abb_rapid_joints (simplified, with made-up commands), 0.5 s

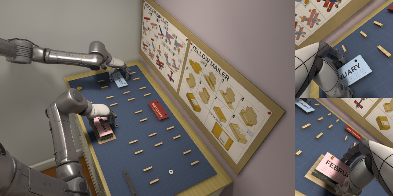R joints 21 9 -66 105 -14 -98 79, 475 37 55, 0 0 -100, 99 -16 0, 56, tips 13 15 134, 26 87 135, 7 87 136, -11 44 71. L joints 30 36 -40 80 29 -51 30, 717 297 24, 0 0 -100, -99 16 0, 66, tips 12 -10 134, 26 -92 135, 7 -92 135, -11 -44 71. Torso joints 898. Base. Camera 223 -576 868, 45 55 -70, 81 -58 7
T_ROB_R: MoveAbsJ [21.3,8.8,-66.3,105.0,-14.4,-97.9,78.6], v10, fine, tool0;
T_ROB_R: g_MoveTo 56.3;
T_ROB_R: Set_thumb [12.6,14.5,134.2];
T_ROB_R: Set_index [25.6,87.1,135.3];
T_ROB_R: Set_middle [6.9,86.9,135.6];
T_ROB_R: Set_ring [-10.7,43.8,71.2];
T_ROB_L: MoveAbsJ [29.9,36.3,-39.6,80.0,29.1,-50.6,30.3], v10, fine, tool0;
T_ROB_L: g_MoveTo 65.8;
T_ROB_L: Set_thumb [11.9,-9.9,133.8];
T_ROB_L: Set_index [26.0,-92.1,135.4];
T_ROB_L: Set_middle [6.7,-91.7,135.0];
T_ROB_L: Set_ring [-10.9,-43.6,71.2];
Set_torso [897.8];
Set_base [0.0,0.0,0.0];

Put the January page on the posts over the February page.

T_ROB_R: MoveAbsJ [20.9,8.9,-66.5,103.5,-14.7,-96.2,79.2], v30, fine, tool0;
T_ROB_R: g_MoveTo 55.7;
T_ROB_R: Set_thumb [12.8,14.6,134.2];
T_ROB_R: Set_index [25.6,87.6,135.7];
T_ROB_R: Set_middle [6.9,86.7,135.6];
T_ROB_R: Set_ring [-10.7,43.8,71.3];
T_ROB_L: g_MoveTo 66.0;
T_ROB_L: Set_thumb [11.9,-9.2,133.8];
T_ROB_L: Set_index [25.9,-91.9,135.4];
T_ROB_L: Set_middle [6.7,-91.9,135.0];
T_ROB_L: Set_ring [-10.9,-43.5,71.3];
Set_base [0.1,0.1,0.0];
